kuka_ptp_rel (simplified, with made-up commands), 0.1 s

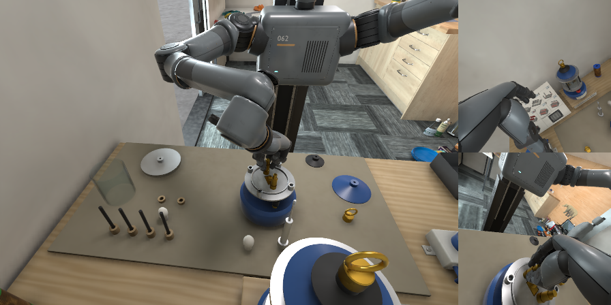R joints 70 54 -57 88 125 -95 -83, 525 -119 149, -5 2 -100, -69 72 5, 6, tips 17 36 124, 25 59 125, 6 57 125, -14 42 57. L joints 108 56 -57 66 -99 97 -148, 610 120 500, -1 0 -100, -100 0 1, 96, tips 17 13 122, 29 -106 123, 6 -107 125, -18 -107 121. Torso joints 652. Base. Camera 952 -176 562, -75 -7 -66, -8 100 -2

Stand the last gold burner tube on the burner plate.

R: GRIP(0.0)
R: SET_thumb({thumb_x -1.0, thumb_y -6.0, thumb_z 1.0})
R: SET_index({index_x 0.0, index_y 3.0, index_z 1.0})
R: SET_middle({middle_x 0.0, middle_y 1.0, middle_z 1.0})
